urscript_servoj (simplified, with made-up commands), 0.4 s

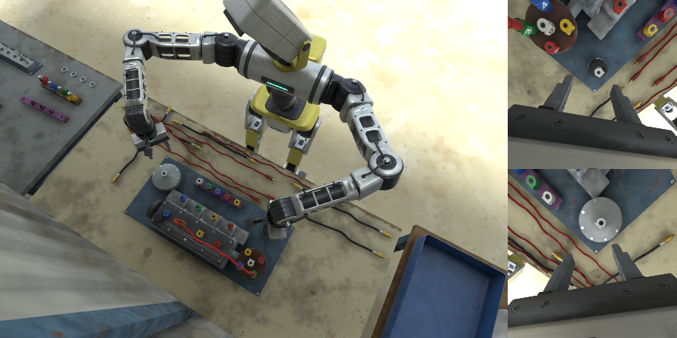R joints 100 68 -98 106 95 -85 -16, 432 -315 187, 6 7 -100, 80 -60 0, 60. L joints 107 37 -108 87 105 -78 -17, 508 170 199, 4 -8 -100, -90 -44 0, 60. Torso joints 470. Base. Camera 716 200 1176, -35 -16 -92, -43 90 1
right: servoj([1.7460, 1.1828, -1.7151, 1.8436, 1.6618, -1.4769, -0.2749])
right: rq_move(115)
left: servoj([1.8603, 0.6389, -1.8895, 1.5241, 1.8314, -1.3560, -0.2912])
left: rq_move(116)
set_torso([0.470])
set_base([0.000, 0.000, 0.0000])

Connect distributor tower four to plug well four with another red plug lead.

right: servoj([1.7445, 1.2945, -1.7710, 1.9340, 1.5450, -1.6641, -0.3640])
left: servoj([1.8820, 0.4977, -1.9723, 1.6039, 1.8031, -1.4735, -0.2602])
set_base([0.000, 0.000, -0.0002])
